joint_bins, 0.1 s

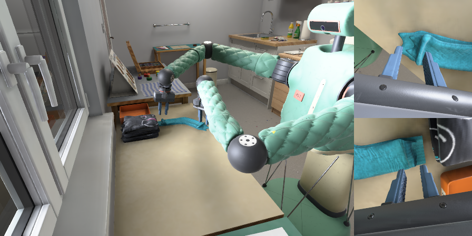R joints 107 60 -110 109 90 -77 -43, 766 -360 64, 14 0 -99, 99 2 14, 25. L joints 81 7 -82 108 83 -99 133, 567 -224 43, 0 0 -100, 55 -83 0, 36. Torso joints 443. Base. Camera 937 738 577, -20 -87 -45, -97 24 -4

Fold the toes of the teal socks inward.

129 130 129 128 129 126 126 58 128 128 128 128 128 128 128 84 128 128 128 128
